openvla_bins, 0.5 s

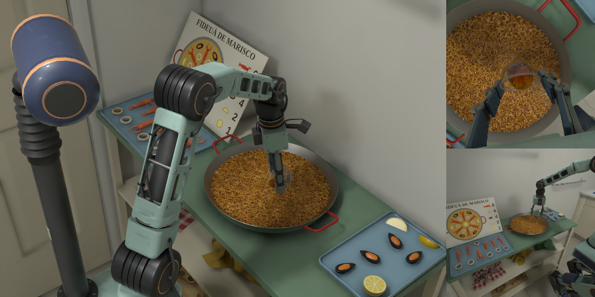R 144 74 1538, 13 77 62, 12 61 -78, 70. Base. Camera 1898, 0 -79 -61

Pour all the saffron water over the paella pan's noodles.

117 119 149 136 169 75 114 128 128 128
